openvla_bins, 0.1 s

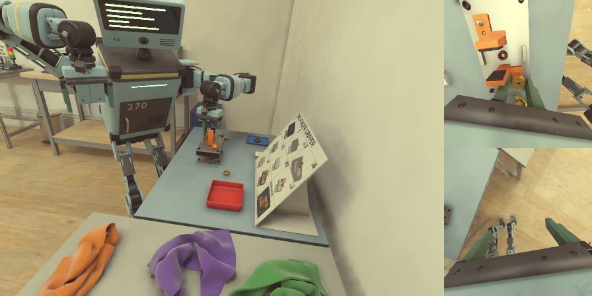R -423 -137 744, -7 89 44, -80 22 -56, 110. L -63 -71 1095, -6 89 45, -89 -25 37, 31. Base. Camera 531, 7 -89 -45

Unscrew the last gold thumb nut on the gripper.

128 128 128 128 128 128 255 128 128 128 130 98 113 44 128 128 128
